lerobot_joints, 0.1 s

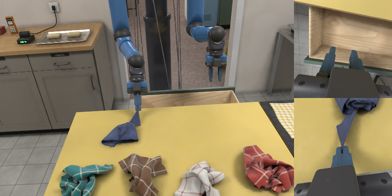R joints -16 0 93 -13 -57 20, 563 -119 840, 60 -1 -80, -1 -100 0, 3. L joints 10 -7 117 1 -102 -10, 414 268 889, 13 0 -99, -1 -100 -1, 34. Torso joints 741. Base. Camera 1581 -22 1547, -84 -4 -54, 0 100 -7
{"right_j1.pos": -16.3, "right_j2.pos": 0.2, "right_j3.pos": 92.6, "right_j4.pos": -12.6, "right_j5.pos": -57.4, "right_j6.pos": 20.4, "right_grip.pos": 3, "left_j1.pos": 10.0, "left_j2.pos": -7.1, "left_j3.pos": 116.8, "left_j4.pos": 1.2, "left_j5.pos": -101.9, "left_j6.pos": -10.1, "left_grip.pos": 36, "t1.pos": 740.9, "forward.pos": 0.0, "left.pos": 0.0, "turn_left.pos": 0.0}

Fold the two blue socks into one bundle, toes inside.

{"right_j1.pos": -17.4, "right_j2.pos": -2.2, "right_j3.pos": 96.3, "right_j4.pos": -12.2, "right_j5.pos": -59.7, "right_j6.pos": 20.5, "right_grip.pos": 0, "left_j1.pos": 10.0, "left_j2.pos": -7.1, "left_j3.pos": 116.8, "left_j4.pos": 1.2, "left_j5.pos": -101.9, "left_j6.pos": -10.1, "left_grip.pos": 36, "t1.pos": 741.3, "forward.pos": -0.2, "left.pos": -0.2, "turn_left.pos": 0.0}
